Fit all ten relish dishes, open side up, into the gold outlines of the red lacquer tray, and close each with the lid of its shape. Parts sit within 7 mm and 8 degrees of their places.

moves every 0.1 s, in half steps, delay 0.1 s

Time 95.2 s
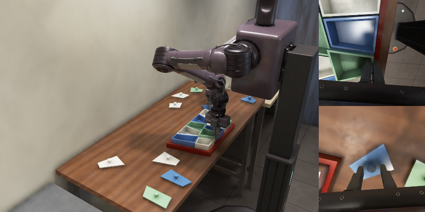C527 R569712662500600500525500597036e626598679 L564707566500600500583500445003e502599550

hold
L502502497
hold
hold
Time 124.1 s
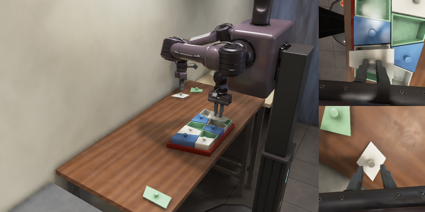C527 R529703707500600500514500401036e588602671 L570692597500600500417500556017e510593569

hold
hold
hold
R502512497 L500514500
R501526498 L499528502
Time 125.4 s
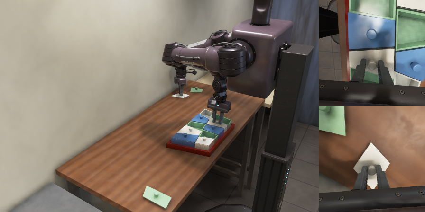C527 R528713707500600500514500401017e581609665 L570702597500600500417500556036e512599569

hold
R504492493 L499494497
R504468493502502501504 L499470497
R505442491500500500500 L499444495
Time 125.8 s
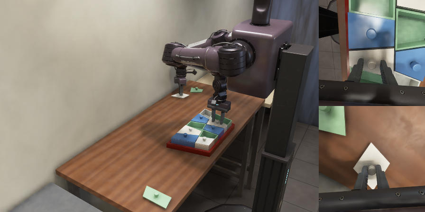C527 R528710707500600501513501401017e584607667 L570699597500600500417500556036e511598569

R512432479500492500500 L486434480e476458482
R517432462500482500500 L467440465e458450464
R525430440500470500500 L441460446e443460439
R529432422498460499500e559456529 L422480427
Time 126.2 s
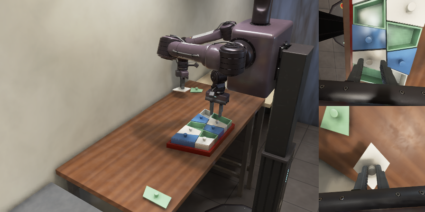C527 R532696700499600501526501404017e597597677 L563687591500600500417500556036e503588561

R531454414498454499500e549466519 L414492421
R533484410498452499500e532484512 L411498419
R535500411498454499500 L412500417
R533498415500454500500 L412500420
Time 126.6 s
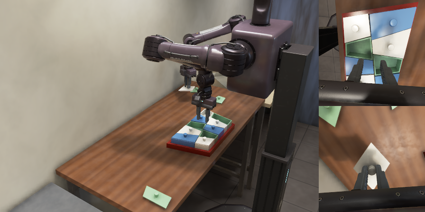C527 R538690683500600500555500416017e605592680 L545686575500600501417500556036e492584543

R535498414500454500500 L413500418
R534498413500454500500 L412500417
R534498413500454500500 L412500417
R534498413498454499500 L412500420e531516338
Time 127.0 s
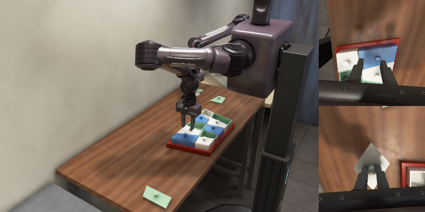C527 R545690664499600500581501441017e611592681 L525686557500600501417500556036e487580510

R534500413498454499500e489496499 L411498419e546534347
R533500415500454500500 L410500416e559530365
R534498416500454500500 L410500416e564516392
R536500417500454500500 L412500420e557510417
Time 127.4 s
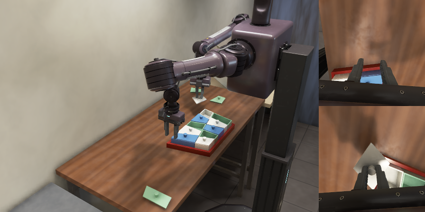C527 R553690643500600500598500478017e609591681 L503686537500600501417500556036e501586470

R533502422500456500500 L416498425
R530504427498460499500 L424498431
R524506447498472499500 L444498449
R514504467500482500500 L467498469
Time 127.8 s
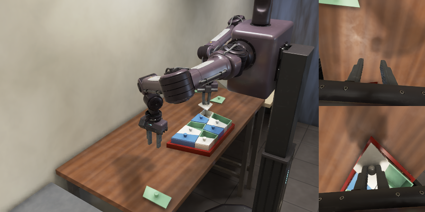C527 R559691627500600500600500507017e603593680 L486686522500600501417500556036e511588459

R509502484 L485498487
hold
hold
hold
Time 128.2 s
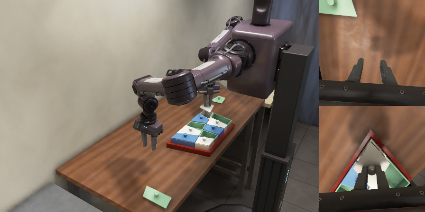C527 R560691625500600500599500511017e602594679 L484686520500600500417500556036e512588458

hold
hold
R503500502
R502500504 L506498501
R502500504
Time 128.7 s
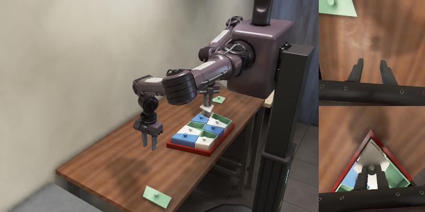C527 R560691625500600500599500511017e602594679 L484686520500600500417500556036e512588458

hold
L502498501
hold
R503506499500498500500
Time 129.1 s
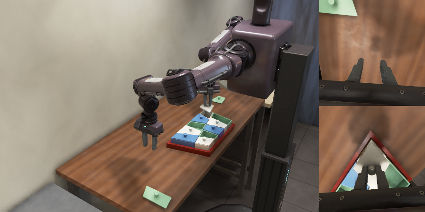C527 R560691626500600500599500511017e602594679 L484686520500600500417500556036e512588458

R504518500
R503528502500498500500
R502534501
R503534499
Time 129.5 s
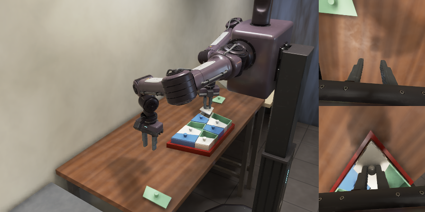C527 R560696626500600500599500512017e602596679 L484686520500600500417500556036e512588458

R502524501
R502514501499500502519
hold
R504500500
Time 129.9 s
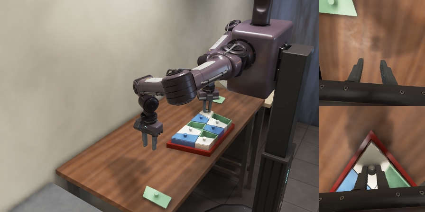C527 R560701626500600500599500513017e602599678 L484686520500600500417500556036e512588458

hold
hold
hold
R502486501
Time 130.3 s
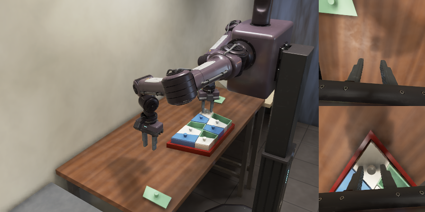C527 R560701626500600500599500513036e602599678 L484686520500600500417500556036e512588458

R502458501e497474501
R507450508500496500500
R517472526500490500500
R527494553500484500500
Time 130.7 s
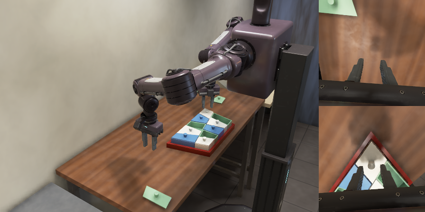C527 R561694627500600500599501515036e603595679 L484687520500600500417500556036e512588458

R538500582500474500500
R546500600500468500500
R549500604500466500500
R549500604500466500500
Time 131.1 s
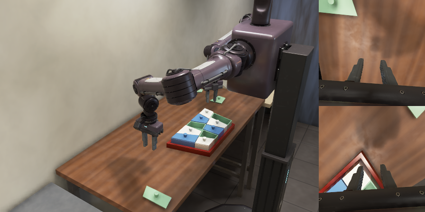C527 R571694649500600499593500538036e627591683 L484686520500600500417500556036e512588458

R547498603502466501500
R547502603502466501500e570488487
R547506603500466500500
R546514600500466500500
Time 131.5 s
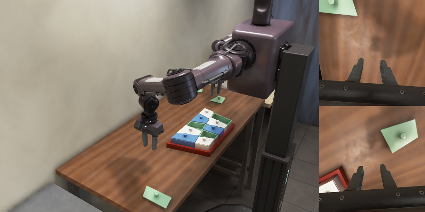C527 R581694672500600499580501560036e645588680 L484686520500600500417500556036e512588458

R545526595500466500500
R538534579501472498500
R526534554503482499500
R514526529502490501500
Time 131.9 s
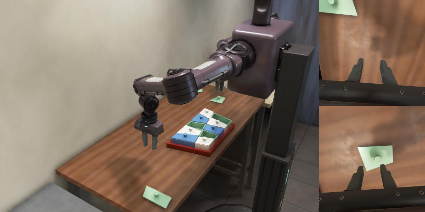C527 R588700689500600499567500574036e649589679 L484686521500600500417500556036e512588458

R507510508
hold
hold
hold
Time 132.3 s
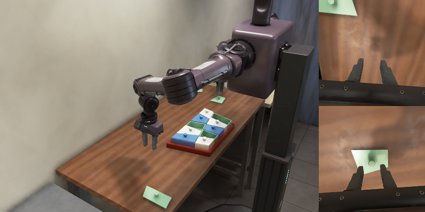C527 R589703691500600500565501576036e649590679 L484686520500600500417500556036e512588458

hold
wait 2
R499500497
hold
hold
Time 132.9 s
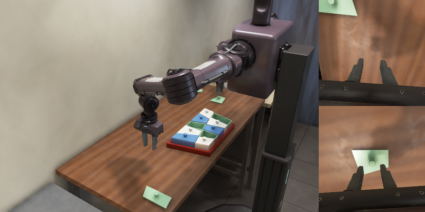C527 R589703691500600500565500576036e648590679 L484686520500600500417500556036e512588458

R503498499
R503500499
R503510499
R503524499500498500500
R503534499
R503538499
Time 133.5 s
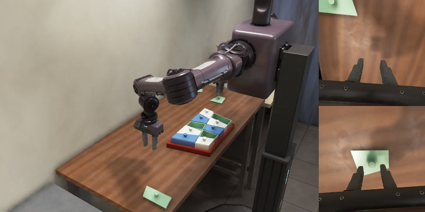C527 R589706691500600500564500576036e647590679 L484686520500600500417500556036e512588458

R503530499
R501518498500500500474
R501508498
hold
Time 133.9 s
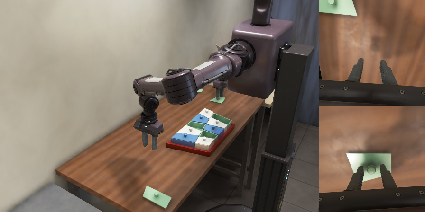C527 R589713691500600499564500577036e643593680 L484686520500600500417500556036e512588458

hold
hold
hold
hold
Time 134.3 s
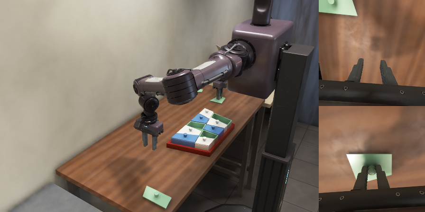C527 R589713691500600499564500577017e643593680 L484686520500600500417500556036e512588458

hold
R503496499 L502502497
R503472499 L502524492
R499446497 L504548484500498500500
R493434484500494500500 L506538473500496500500
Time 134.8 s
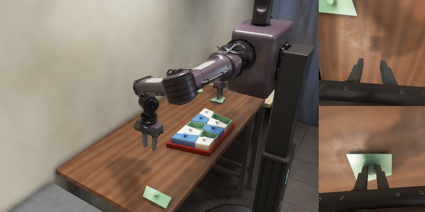C527 R589709691500600499564500577017e647591679 L484690520500600500417500556036e511588459

R486434464500484500500 L506512465500496500500
R472432440500470500500 L508500461500494500500
R463432419500460500500 L508498461500494500500
R457456411500456500500 L507500460500496500500
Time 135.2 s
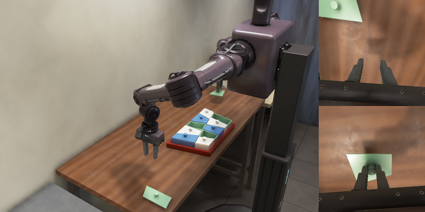C527 R584694681500600500550501586017e649589679 L486694512500600500415500552036e517589454

R456484408500456500500 L507500460500496500500
R458498409500456500500 L507500463500494500500
R458500409500454500500e421496517 L507498463500494500500
R458500409500454500500 L509498464499496502500
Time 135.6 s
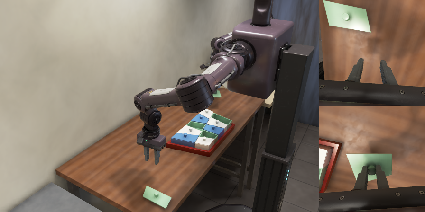C527 R575690661500600500518500598017e635588682 L487694504500600500413500549036e525590449

R458498409498456499500 L510498462499496502500
R458500409498456499500 L508498461500494500500
R459500410499456502500 L507500463500494500500
R459498410499454502500 L507500463500496500500
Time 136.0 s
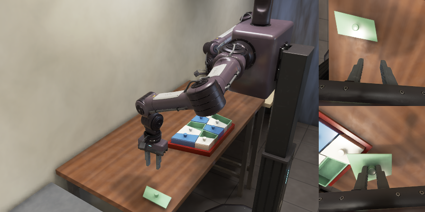C527 R565690641501600500483500598017e613590682 L488694495500600500411500545036e533591445

R458498412500454500500e390502474 L508498461500496500500
R458500412500456500500e391502465 L510498462500494500500
R458498409499456502500e399506456 L509498464500494500500
R459498410499456502500 L509502464500494500500
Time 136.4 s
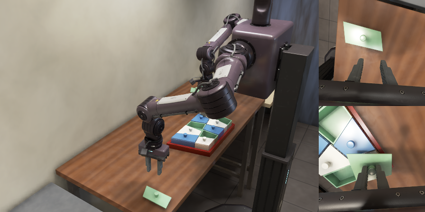C527 R555690620501600500449500586017e589591674 L490694486500600500409500542036e540591442

R458500412500456500500 L509508464
R461502415500458500500 L508520466499496502500
R464502422499460502500 L507530467499494502500
R475504442497470501500 L507534476500496500500
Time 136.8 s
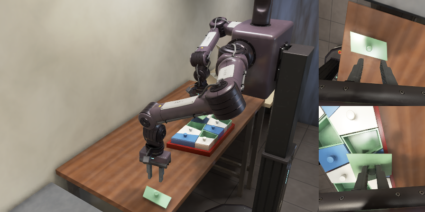C527 R545691601500600501424500565017e571593660 L491697478500600500408500538036e543590441

R485504466498482499500 L505530487
R495502485500492500500 L505516496
hold
L504498500
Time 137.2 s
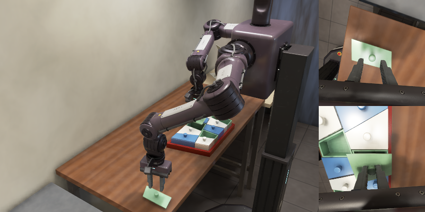C527 R542692593501600500416501555017e567594656 L491703475500600500407500537036e542590442

hold
hold
hold
hold
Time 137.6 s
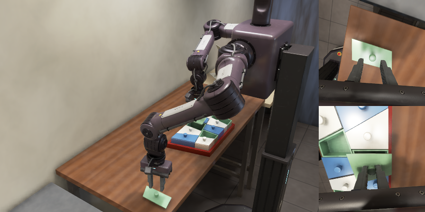C527 R542692594501600500416500555017e567594656 L492703475500600500407500537036e542590442

R503498502
hold
hold
hold
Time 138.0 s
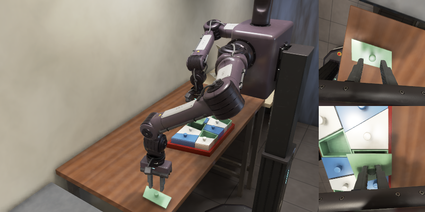C527 R542692594501600500416500555017e567594656 L492703475500600500407500537036e542590442

R502514504 L501512503
R504528505 L501526503500498500500
R504536505 L501534503e461494512
R503536502 L501534503e458488513
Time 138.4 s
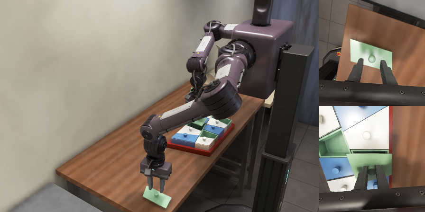C527 R542695594501600500416501555017e568595656 L491706476500600500407500537036e539590443

R503528499 L504528500e465492512
R502518501499500502519 L504516500500500500474e476496509
R504508500 L504506500e485498505
R504502500
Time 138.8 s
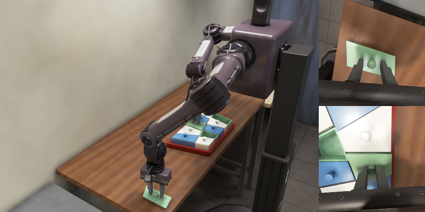C527 R542701594500600500416500555017e568599655 L491713476500600500407500537036e532588445

L502498501
hold
hold
R502494501 L502494501
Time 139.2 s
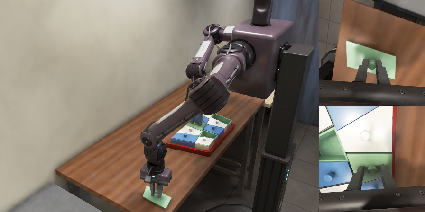C527 R542702594500600500416500555036e568599656 L491713476500600500407500537017e532588445

R502470501 L502470501
R503448502 L504444505
R506458517500508500500 L511432520
R510482535500520500500 L518432540499502502500
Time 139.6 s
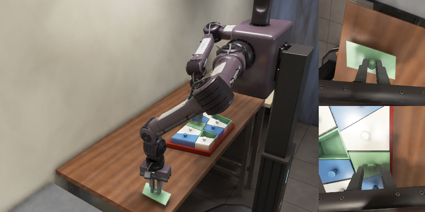C527 R542695595500600500417500556036e569595658 L492705477500600500407500537017e539586443

R510496559500532500500 L525432569e509502496
R509500581500542500500 L531434594500504500500e490508501
R511500589500548500500 L538458602e463508513
R512500588500548500500 L541486602501504498500e437508526
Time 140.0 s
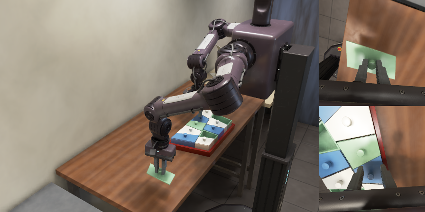C527 R544694607500600500432500573036e577594666 L496692491499600500408499539017e540587442

R511500585500548500500 L543500598501504498500e420508535
R511498585500548500500 L544500597500504500500e412510544
R513498586502548501500 L548498594500504500500
R513500586502548501500 L549498595500504500500
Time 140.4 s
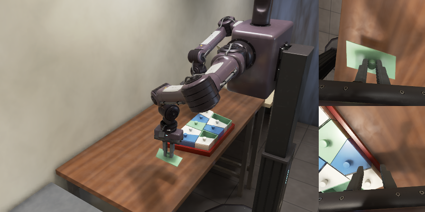C527 R546694629500600499468501595036e595593677 L506690516500600500409500542017e519589453

R512500588500548500500 L551498596500504500500
R512500588500548500500e548488516 L552498594500504500500
R513500586500548500500e544492511 L553498593503504499500
R513498586500548500500e539498508 L557498590503504499500
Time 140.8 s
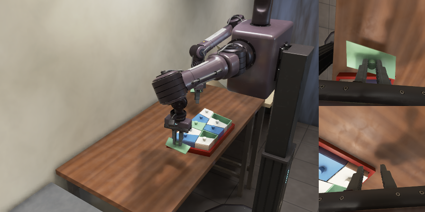C527 R548694649500600500505500600036e608591681 L517690537500600499411500545017e498592475

R513498586500548500500 L558498588500504500500e438520640
R513498586500548500500 L559498587500504500500e456520645
R510498587502548501500 L560498588e472506650
R511500585502546501500 L564498585501504498500e489494653
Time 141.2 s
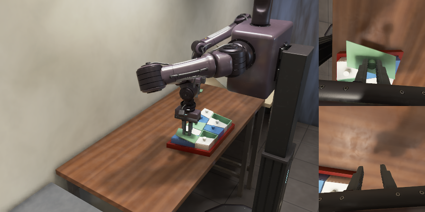C527 R550694668500600499542501591036e616591682 L530690557500600500412500547017e487596507

R511498585500546500500 L565498583e502482649
R511496585501548498500 L567498580500504500500e520486643
R511498585501548498500 L567498580502504501500e534482634
R511500582500548500500 L568498578502504501500e543492619
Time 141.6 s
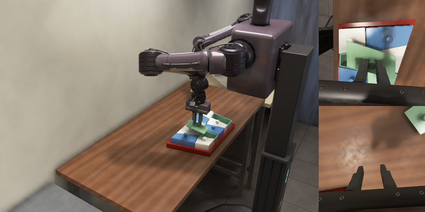C527 R553694688500600499572500569036e619591682 L544690576500600500413500550017e491592540

R511498582502548501500 L572498576501504498500e552504603
R511498582502548501500 L573498574501504498500e559490598
R511502582502548501500 L574500572500504500500e565490592
R511508582502546501500 L574500572500504500500e569502581
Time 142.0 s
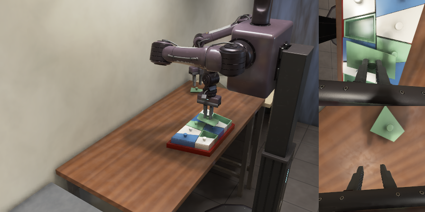C527 R555694705500600499591501542036e618592682 L558690592500600500414500552017e500592558

R509520577501544498500 L572502567503504499500
R509528569501542498500 L566502561503504499500
R504530549502530501500 L548502541
R505528528502518501500 L529502521500502500500
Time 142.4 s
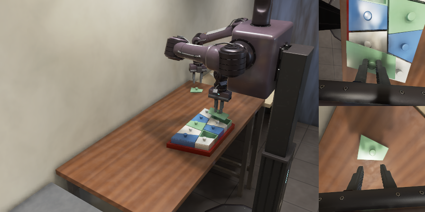C527 R557700725500600499600500506036e607599680 L575691609500600500416500554017e518594575

R503514511 L514500508
hold
hold
hold
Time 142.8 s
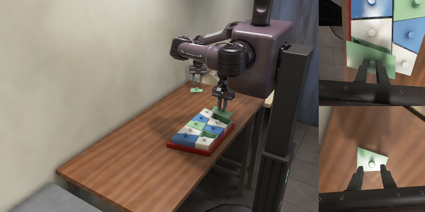C527 R557703728500600499600500500036e604601679 L578692611500600500416500555017e520595576

hold
hold
R501498494 L500498496
R502496492 L499498495
R502496492
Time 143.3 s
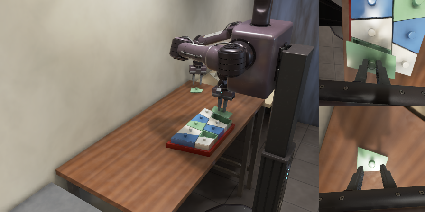C527 R557703728500600500600500501036e604601679 L578692611500600500416500555017e520595576

hold
hold
hold
R503512495500502500500 L501512498
R501526494 L504528498
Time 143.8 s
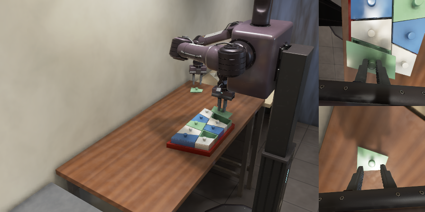C527 R557703727500600500600500501036e605601679 L577692611500600500416500555017e519595576

R501534494 L502536497
R503534495 L499536497
R501528494 L501528498
R501516494500500500474 L502518497502500501519
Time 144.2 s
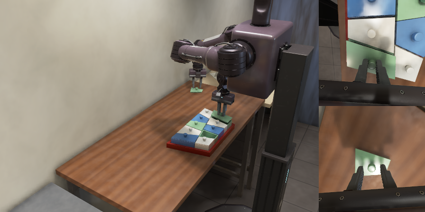C527 R557711727500600499600500500036e600607676 L578700611500600499416500555017e521599577

R503504495 Le499514495
R503498495
hold
L499500497
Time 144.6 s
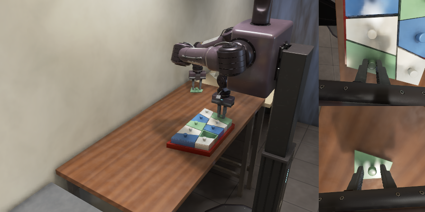C527 R556713727500600499600500500029e598608675 L578702611500600500416500555017e521601576

hold
hold
hold
R503496495502500501504
